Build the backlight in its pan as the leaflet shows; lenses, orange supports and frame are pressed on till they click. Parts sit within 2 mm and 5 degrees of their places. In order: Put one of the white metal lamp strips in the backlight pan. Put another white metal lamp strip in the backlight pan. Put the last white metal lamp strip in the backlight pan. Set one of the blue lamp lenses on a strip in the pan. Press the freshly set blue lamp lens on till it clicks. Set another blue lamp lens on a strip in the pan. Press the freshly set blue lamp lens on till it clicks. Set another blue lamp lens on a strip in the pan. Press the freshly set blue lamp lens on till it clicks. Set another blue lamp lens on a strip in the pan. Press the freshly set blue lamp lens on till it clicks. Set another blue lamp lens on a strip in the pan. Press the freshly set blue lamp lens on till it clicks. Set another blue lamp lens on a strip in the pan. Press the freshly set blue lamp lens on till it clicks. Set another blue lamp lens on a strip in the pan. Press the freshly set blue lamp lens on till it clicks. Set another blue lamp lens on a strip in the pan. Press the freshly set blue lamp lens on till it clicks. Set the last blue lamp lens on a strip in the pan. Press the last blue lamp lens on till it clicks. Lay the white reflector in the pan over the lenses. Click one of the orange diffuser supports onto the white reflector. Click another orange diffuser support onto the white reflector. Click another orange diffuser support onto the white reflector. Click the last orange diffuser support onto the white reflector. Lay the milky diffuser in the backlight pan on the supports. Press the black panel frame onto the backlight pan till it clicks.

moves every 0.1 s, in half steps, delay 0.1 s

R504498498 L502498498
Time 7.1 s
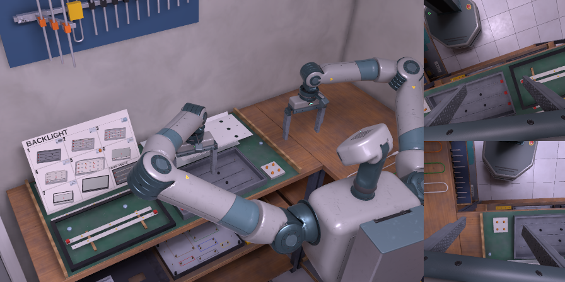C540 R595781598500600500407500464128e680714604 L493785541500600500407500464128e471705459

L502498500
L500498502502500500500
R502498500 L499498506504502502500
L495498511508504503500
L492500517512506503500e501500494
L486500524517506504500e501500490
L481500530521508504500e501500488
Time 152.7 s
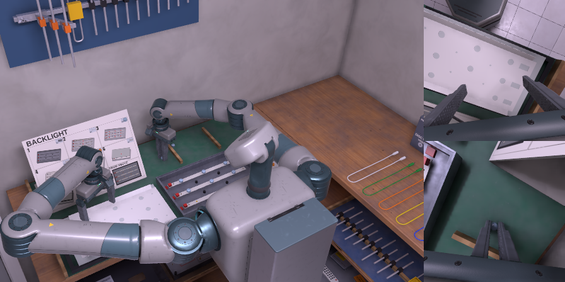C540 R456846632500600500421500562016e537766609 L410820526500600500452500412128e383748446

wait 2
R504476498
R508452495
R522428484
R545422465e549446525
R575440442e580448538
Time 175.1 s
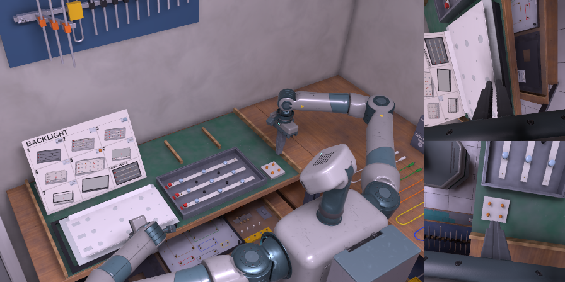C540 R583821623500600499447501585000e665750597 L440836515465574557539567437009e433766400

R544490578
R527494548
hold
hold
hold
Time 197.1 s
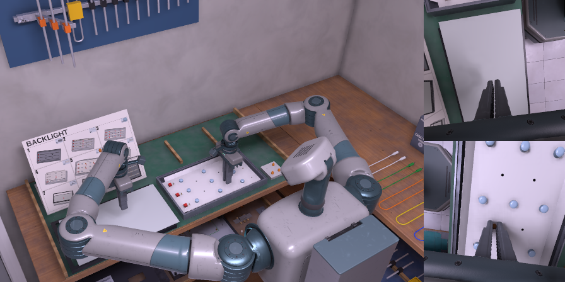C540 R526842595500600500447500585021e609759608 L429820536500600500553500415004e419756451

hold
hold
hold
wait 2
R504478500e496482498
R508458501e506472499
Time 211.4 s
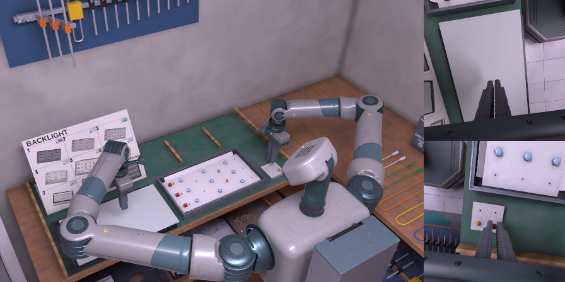C540 R571834618500600500447500585009e654755605 L430820536500600500553500415004e419756451

R378494432
R376498428500500502500
R376496428
R376498426
R376498428
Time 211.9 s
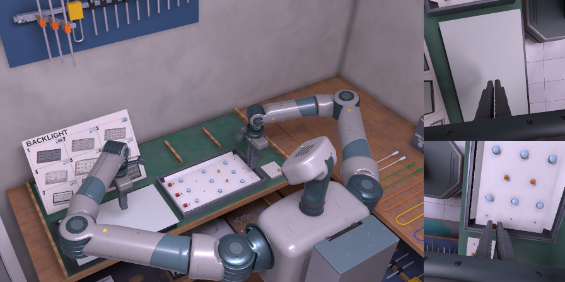C540 R547833605500600500447500585009e631753609 L429820536500600500553500415004e419756451

R374498428e365498494
R374498428e366498488
R376500428e361500480
R378500428e365502474
R380500430
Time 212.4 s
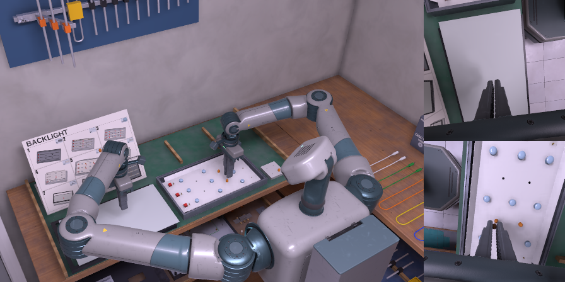C540 R522833591501600500447500585009e605752606 L429820536500600500553500415004e419755451

R385502433
R406512445
R431526459
R459536476
R481540488
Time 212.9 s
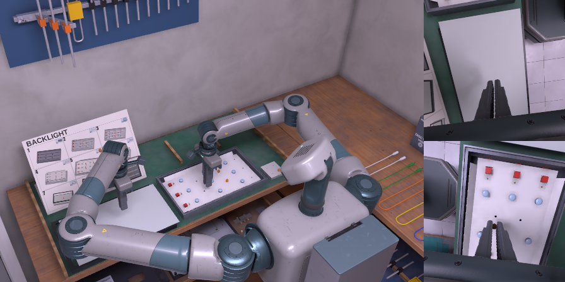C540 R504836581500600500447500585009e586755601 L429820535500600500553500415004e419756451

R493530495
hold
hold
hold
hold
hold
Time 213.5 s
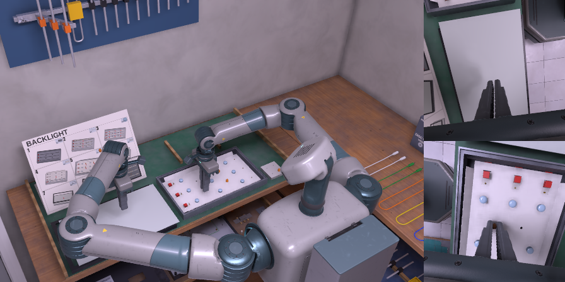C540 R503840581500600500447500585009e585757600 L429820535500600500553500415004e419755451

R504504500
R506508499
R506512499
R504512500
hold
R504506500
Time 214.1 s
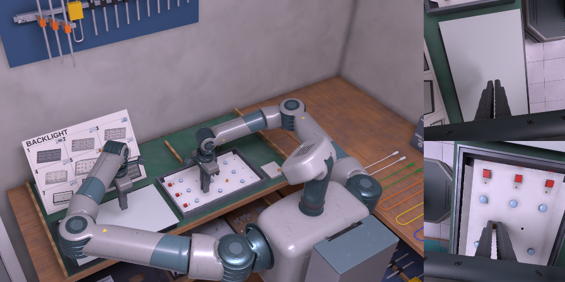C540 R503842581499600500447500585009e585759600 L429820535500600500553500415004e419755451

R504504500
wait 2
R504510500
R504520500
R504522500
R504520500
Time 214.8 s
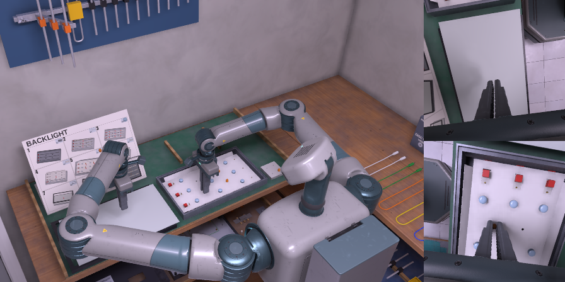C540 R503843581499600500447499585009e585759600 L430820535500600501553500415004e419755451

R506512499
R506504499
R506498499
R504494500
R504492500
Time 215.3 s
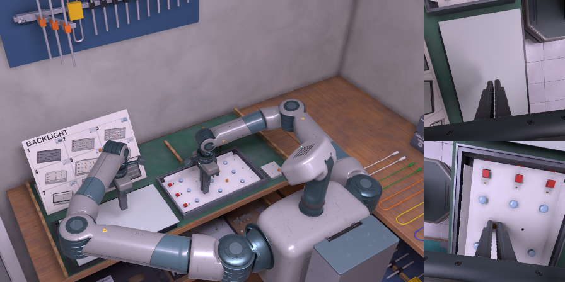C540 R503843581500600500447500585009e585759600 L429820536500600500553500415004e419756451

hold
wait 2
R504492500500500500512
R504492500
hold
hold
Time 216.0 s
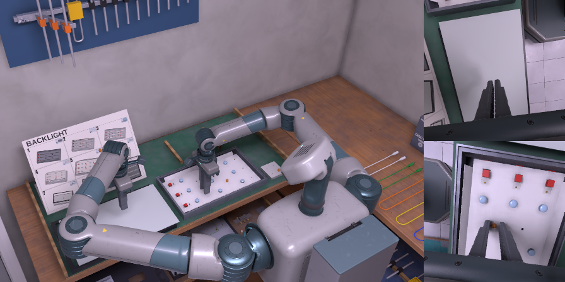C540 R503842581500600500447500585021e585759600 L429820535500600500553500415004e419755451

hold
hold
hold
R504478500
R508458501
R533444513
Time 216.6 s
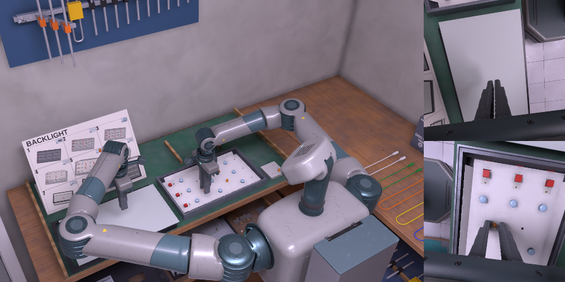C540 R504839581500600500447500585021e585757600 L429820536500600500553500415004e419756451

R565446524
R598460538
R621478548e614480533
R632490551
R636496552
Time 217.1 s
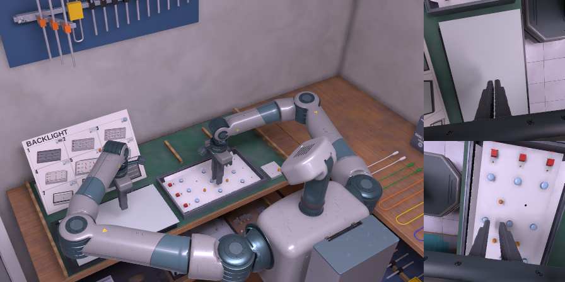C540 R521833588499600500447499585021e603752606 L430820536500600500553500415004e419756451

R638498552500500498500
R638498552
R638498554
R638498552
R638498554e636502492
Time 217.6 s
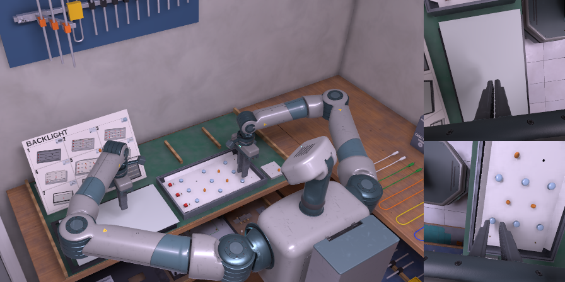C540 R547833599500600500447500585021e631753609 L429820535500600500553500415004e419756451

R638498552e633500484
R638498554
R636500550
R625504548
R607508539
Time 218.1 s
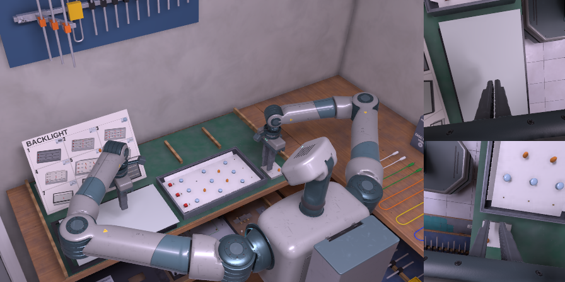C540 R573833609500600500447500585021e658754604 L430820536500600500553500415004e419756451

R575520529
R544528516
R521524508
R508516501
hold
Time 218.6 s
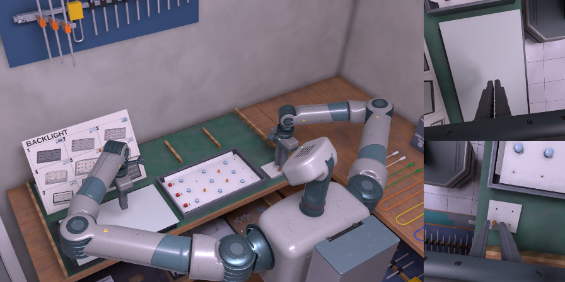C540 R583838613500600500447500585021e666757602 L429820536500600500553500415004e419756451

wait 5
R500498498
hold
hold
R498508498
R498520496e488506505
R498528496e488508505
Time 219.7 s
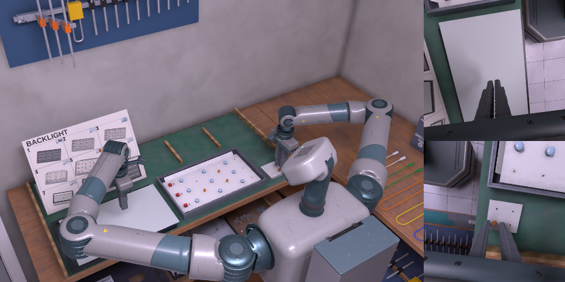C540 R583838613500600500447500585021e666757602 L430820536500600500553500415004e419756451

R500530498e490508505
R502522498
hold
hold
hold
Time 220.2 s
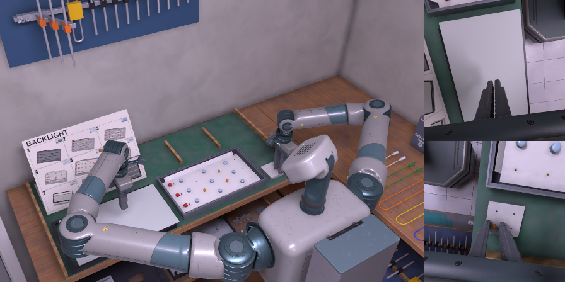C540 R582843613500600500447500585021e665758602 L430820536500600500553500415004e418755451

hold
R500498498500500500479
hold
hold
hold
hold
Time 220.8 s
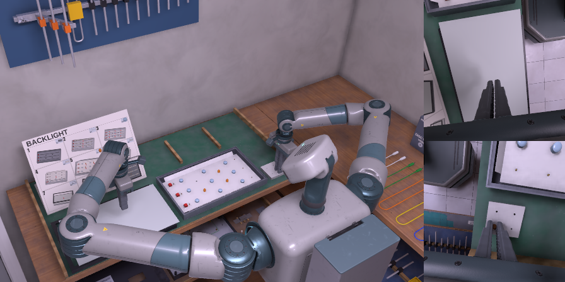C540 R582843613500600500447500585009e665758602 L430820536500600500553500415004e418755451

hold
R502486498
R500470498
R487448495
R469436491
R432446485
R397468476
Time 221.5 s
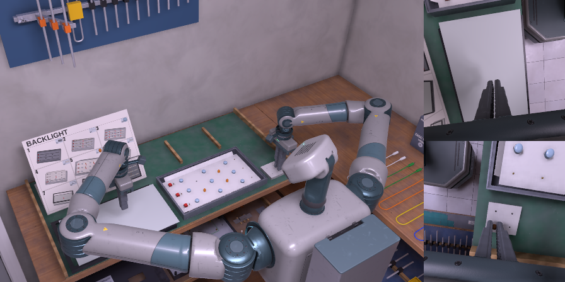C540 R578835612500600500447500585009e662755603 L430820536500600500553500415004e418755451

R371486473e367484532
R358496468
R354496469
R354496467
R354498467
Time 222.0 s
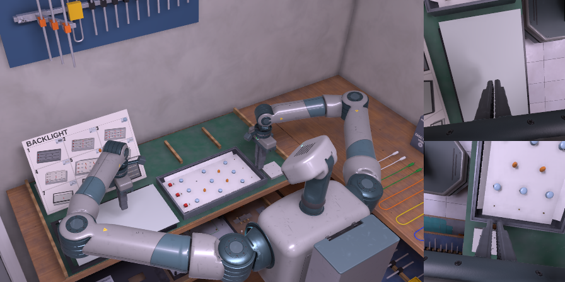C540 R554833607501600500447501585009e635753608 L429820536500600500553500415004e418755451

R354498467
R354498467
R356498466e353504483
R356500466e355504475
R356498468
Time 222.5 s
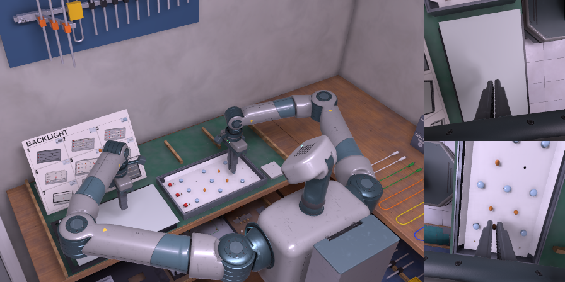C540 R525833601501600500447501585009e606753607 L429820536500600500553500415004e418755451

R358498468
R362500470
R387512473
R414526481
R449536489
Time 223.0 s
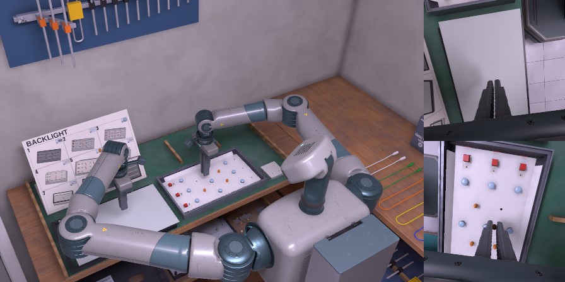C540 R497835595501600500447501585009e581756599 L429820535500600500553500415004e418755451

R475540494
R492532499
hold
hold
hold
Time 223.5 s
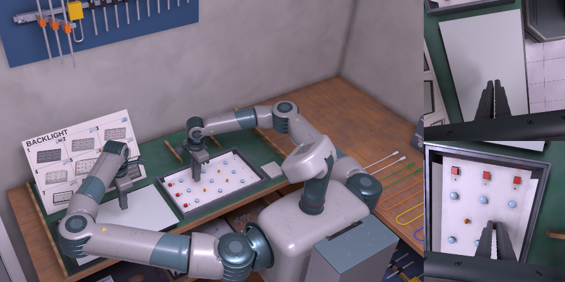C540 R494840595500600500447500585009e578760597 L429820536500600500553500415004e418755451

hold
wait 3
R506498499
hold
hold
hold
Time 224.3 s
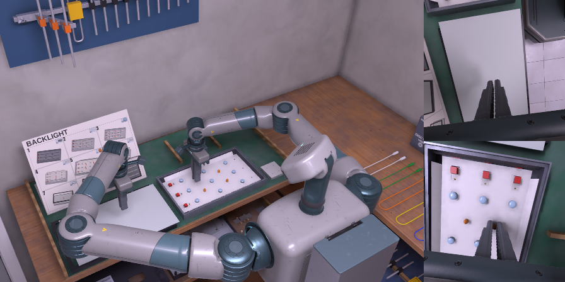C540 R494841595500600500447500585009e578760597 L429820535500600500553500415004e418755451

hold
R504502500
R504506500
R504510500
R504512500
hold
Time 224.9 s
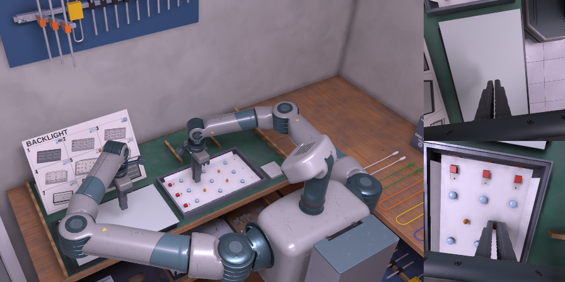C540 R494842595500600500447500585009e578760597 L429820535500600500553500415004e418755451

hold
R504502500
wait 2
R504510500
R504518500
R504520500
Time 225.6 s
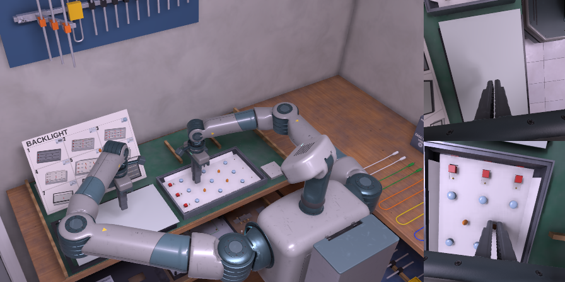C540 R494843595500600500447500585009e578761597 L429820535500600500553500415004e418755451

hold
R504512500
R504504500
R504498500
R504492500
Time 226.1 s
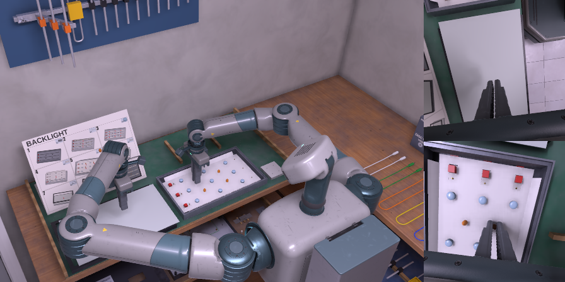C540 R494843595500600500447500585009e578761597 L429820535500600500553500415004e419755451

hold
hold
R504490500
hold
hold
R504490500500500500512
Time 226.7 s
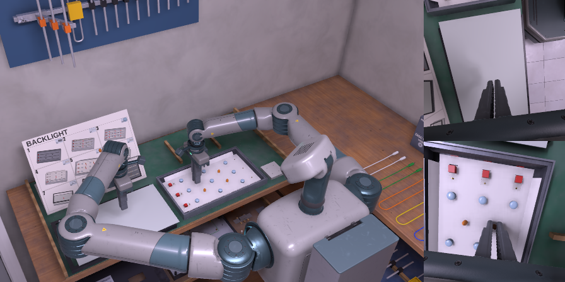C540 R494843595500600500447500585009e579761597 L429820536500600500553500415004e418755451

hold
hold
hold
hold
hold
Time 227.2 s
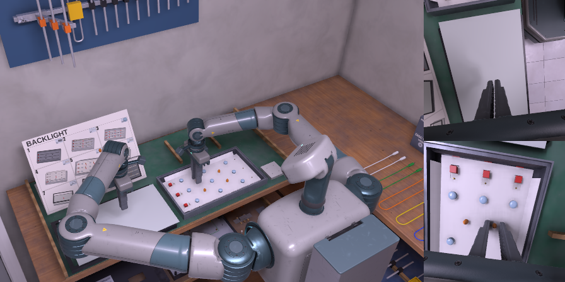C540 R494842595500600500447500585021e579761597 L429820536500600500553500415004e419755451

hold
hold
R502476498 L489500493500514500540
R497454494500496502500 L474504487502532500540
R477436476500476502500 L456510478502554500540
R455436454502452504500 L443514472504572500540
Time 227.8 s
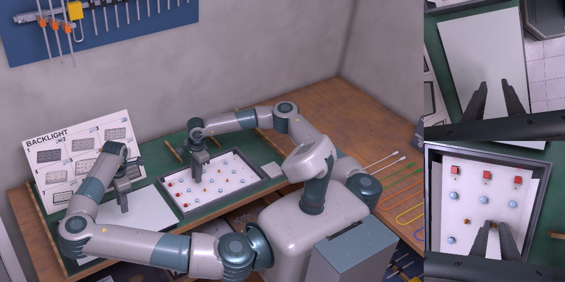C540 R493837594500600500445500583021e578758597 L426821534500600501541501409058e418756448

R431452433502428504500 L436516468506584499540
R419472420503412506540 L432518467506588499540
R413486414501402506540 L432518467506592499530
R411492413501400506540 L432518467506592499500e499508472
R411494413501398506540 L434516467506592501500
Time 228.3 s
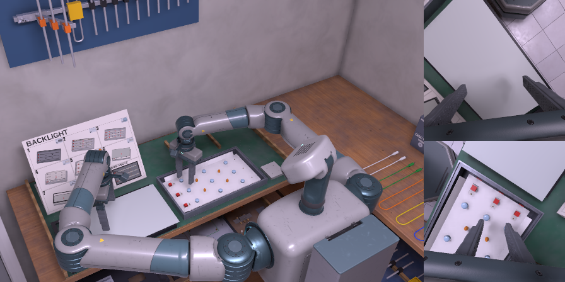C540 R480831581497600500412497547073e565756589 L414824529503600504490504401128e418759440

R411494413501398508540 L432516467506592501500
R410494411501398508526 L432518465506592501500
R410496411503398508500 L432518465506592499500
R413498414503404508500 L436522468504584500500
R422504422503414506500 L445528471504572502500
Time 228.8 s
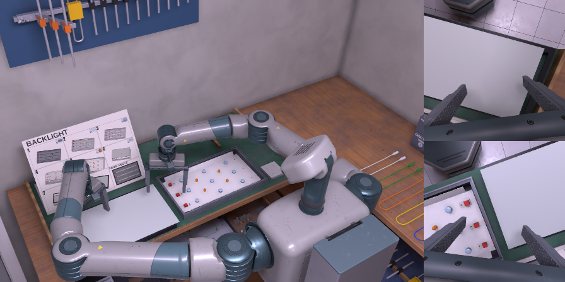C540 R462831564494600497402494480128e549759575 L400828522506600505434508426128e418761436

R444518443500438504500 L462534480502550502500
R468530465500462504500 L479534488502530502500
R488526483 L491526495
hold
hold
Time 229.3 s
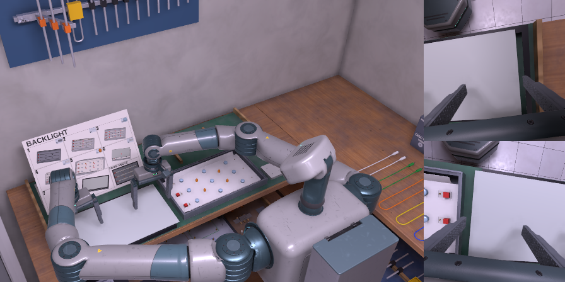C540 R452835555493600495415492448128e542762567 L394835519508600505416509447128e418763435

hold
hold
hold
R502512500 L504510502
R502524498 L506522501
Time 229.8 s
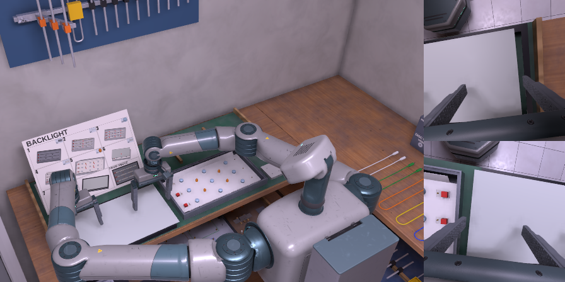C540 R452836555493600495415491448128e542763567 L394836519508600505415509447128e418764435

R502534498 L506532501
R500532498 L506532501
R500522498 L508522503
R498510496 L511510505
R495502494 L511502505
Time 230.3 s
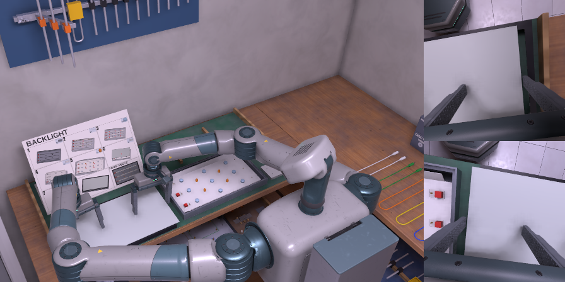C540 R451841555493600495415491448128e542766566 L395841520508600505415509447128e418766436

R495500494
R497498494
hold
hold
R497480494 L508480501
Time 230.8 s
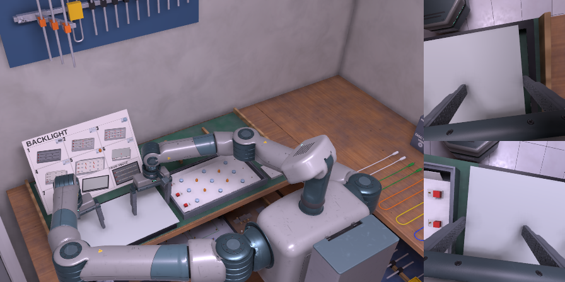C540 R451841555493600496415492448128e541766565 L395841520507600504415508447128e418766436

R497462494 L508462501
R499448494 L508448503
R499448494 L508446503
R499460494 L508458503
hold
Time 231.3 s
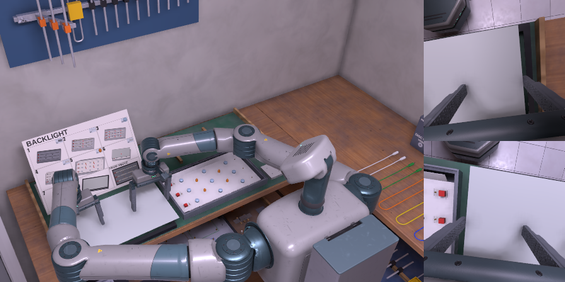C540 R451834555493600496415492448128e541762565 L395834520507600504415508447128e418763436

hold
hold
hold
R517494504 L526494515e499494512
R538494518 L545494530
R569494541 L576494551
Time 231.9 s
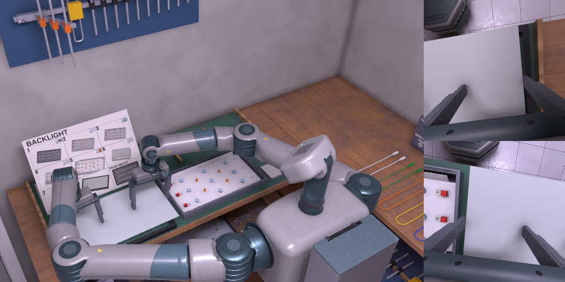C540 R452833555493600496415492448128e543761568 L396833520507600504416508447128e418762436

R592496559 L601494566
R610496569 L620494576
R618496574 L629494581
R622494574 L631494583e504498576
R624494576 L633496585e505498586
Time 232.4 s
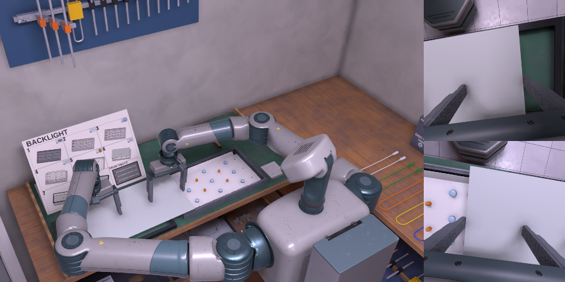C540 R473833570493600496415492448128e562760587 L417833534506600504415507447128e418762446

R624494576 L633496585e511498591
R624496576 L633496585e514502597
R624496576e619494560 L633496585e516502601
R624496576 L633494585e523502604
R625494578 L633494585e529500610
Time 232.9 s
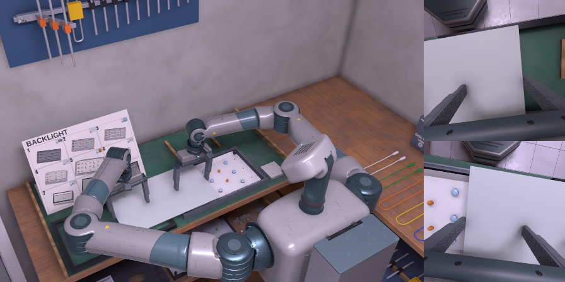C540 R494833584493600496415492448128e586759601 L438833549506600504416507447128e420762464

R625494578 L633494585e533498609
R625496578 L633496585
R625496578 L633496585
R625496578 L633494585
R620496576 L631494583
